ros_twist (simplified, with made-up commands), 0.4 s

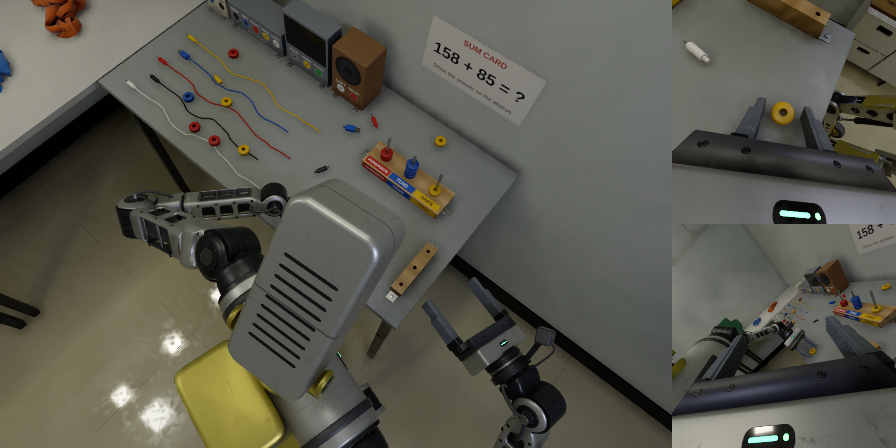R 331 -62 320, 4 100 -7, 90 -7 -44, 110. L 282 219 19, 39 -62 -67, -85 -53 0, 50. Base. Camera 45 -114 1092, 23 33 -92, 83 -56 1

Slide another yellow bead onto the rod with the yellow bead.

right_twist: {linear: {x: 0.000, y: 0.000, z: 0.000}, angular: {x: 0.00, y: 0.00, z: 0.00}}
right_gripper: {position: 0.110}
left_twist: {linear: {x: -0.001, y: -0.003, z: -0.001}, angular: {x: 0.00, y: 0.00, z: 0.00}}
left_gripper: {position: 0.010}
cmd_vel: {linear: {x: 0.000, y: 0.000}, angular: {z: 0.000}}
